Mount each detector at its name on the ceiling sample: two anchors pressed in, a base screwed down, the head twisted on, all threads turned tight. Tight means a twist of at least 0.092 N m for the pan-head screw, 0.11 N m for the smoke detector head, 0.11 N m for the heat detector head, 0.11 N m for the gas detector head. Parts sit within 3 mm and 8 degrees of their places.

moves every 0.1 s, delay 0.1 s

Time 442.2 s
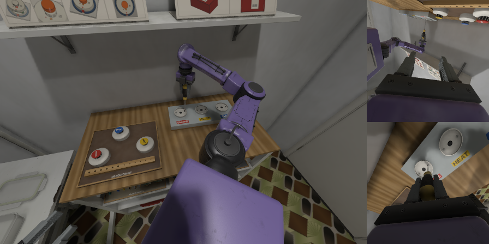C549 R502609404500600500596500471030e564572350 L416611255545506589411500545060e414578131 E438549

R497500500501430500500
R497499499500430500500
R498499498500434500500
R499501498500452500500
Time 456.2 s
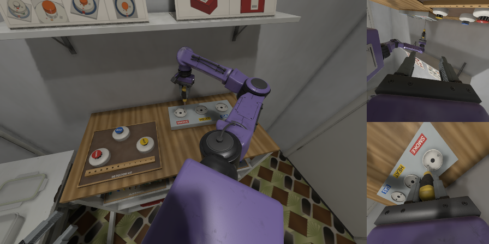C549 R501611402500600501410500543030e565567349 L416611255545506589411500545060e414579131 E438549

R499501501499515500500
R499501501499526500500
R499501501499526500500
hold
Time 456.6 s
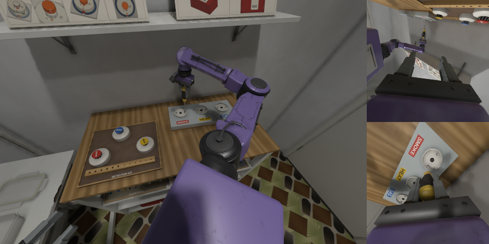C549 R501611402500600500417500556030e565567349 L416611255545506589411500545060e415579131 E438549

hold
hold
R500501500500503500500
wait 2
R501500500500495500500
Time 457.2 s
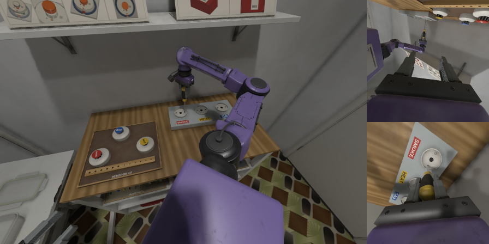C549 R501611402500600500422500563030e565567349 L416611255545506589411500545060e414579131 E438549

R501498500500490500500
R501492500500489500500
R500485499500492500500
R493485496500492500500
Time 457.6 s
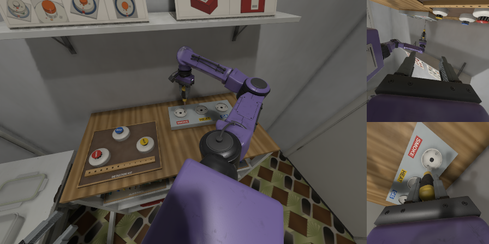C549 R501611402500600500417500556030e565567348 L416611255545506589411501545060e415579131 E438549

R485489492500489500500
R479495489500485500500
R477497488500484500500
R477498489500483500500
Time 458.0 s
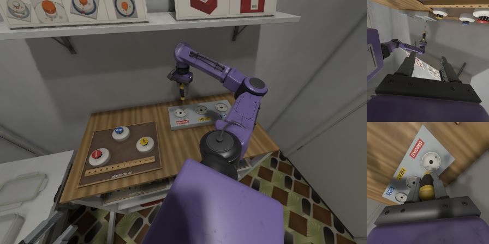C549 R498607400500600500411500546030e563568350 L416611255545506589411500545060e414579131 E438549

R479498489500481500500
R486498492500468500500
R494499495500452500500
R500500498500440500500
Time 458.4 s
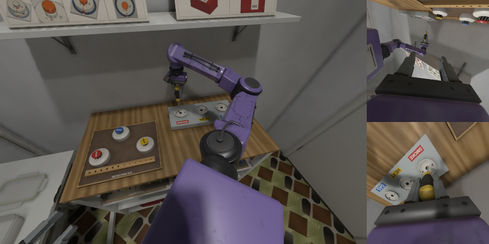C549 R491606396500600500403500524030e560569352 L416611255545506589411500545060e415579131 E438549

R502500500500436500500
R503500501500435500500
R502500501500434500500
R502500502500434500500
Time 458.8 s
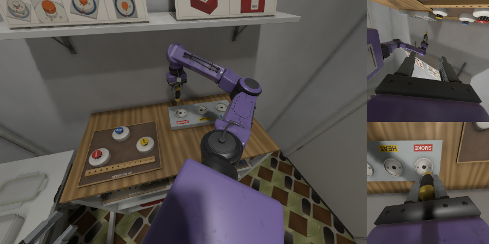C549 R491606396500600500410500456030e560569352 L416611255545506589411500545060e414579131 E438549

R501500502500434500500
R501500502500434500500
R501500502500434500500
R500500502500434500500
